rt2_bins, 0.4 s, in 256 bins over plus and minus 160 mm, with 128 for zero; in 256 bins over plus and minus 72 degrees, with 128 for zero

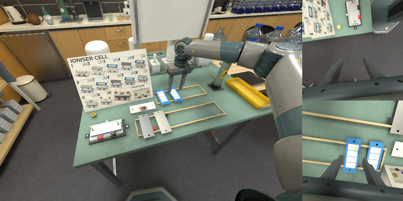R 681 -238 863, 0 0 -100, -14 99 0, 65. L 472 403 1115, 0 0 -100, -99 -15 0, 66. Base. Camera 136 -10 1334, 70 -9 -71, -13 -99 0

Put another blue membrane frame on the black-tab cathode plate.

0 129 127 117 128 128 128 125 128 128 128 128 128 128 123 128 128 128
